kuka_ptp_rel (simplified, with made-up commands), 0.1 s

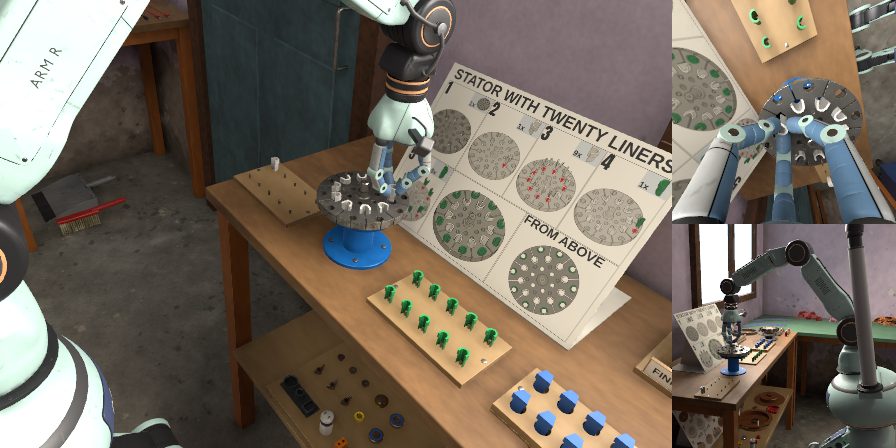R joints 3 22 89 0 58 -130, 512 -27 141, 0 0 -100, -61 80 -1, 8, tips 0 -12 146, 11 5 146, -11 6 146. Torso joints 200. Base. Camera 16 -510 568, 50 62 -60, 81 -59 7

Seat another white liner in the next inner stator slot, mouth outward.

PTP_REL {A1 0.04, A2 -0.01, A3 -0.01, A4 0.02, A5 0.03, A6 -0.59}
GRIP(0.0)
